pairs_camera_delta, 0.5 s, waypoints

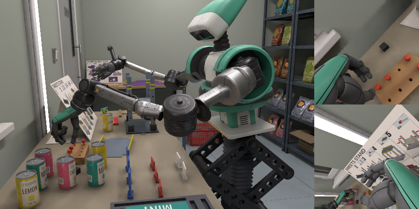R -301 -180 1446, 6 19 -98, -90 44 3, 20, tips 15 30 124, 24 65 125, 6 64 125, -10 40 66, -21 39 60. L -319 128 989, 1 98 21, 99 1 -11, 21, tips 15 -28 125, 23 -65 125, 6 -65 125, -10 -40 66, -21 -39 59. Base. Camera 1229, -2 -98 -20

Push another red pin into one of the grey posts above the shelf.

R: position x=+0 y=+1 z=+0 rotation rx=+0.2 ry=+0.7 rz=+0.1 grip=-1 thumb thumb_x=-1 thumb_y=+0 thumb_z=+0 middle middle_x=+0 middle_y=+0 middle_z=+0 ring ring_x=+0 ring_y=+0 ring_z=-1 little little_x=+0 little_y=-1 little_z=-1 | L: position x=+2 y=+35 z=+9 rotation rx=-0.2 ry=-0.2 rz=+0.4 grip=-12 thumb thumb_x=+0 thumb_y=-7 thumb_z=+0 index index_x=+0 index_y=+6 index_z=+0 middle middle_x=+0 middle_y=+5 middle_z=+0 ring ring_x=+0 ring_y=+0 ring_z=+0 little little_x=+0 little_y=+0 little_z=+0 | base forward=+0 left=+0 turn_left=+0.0
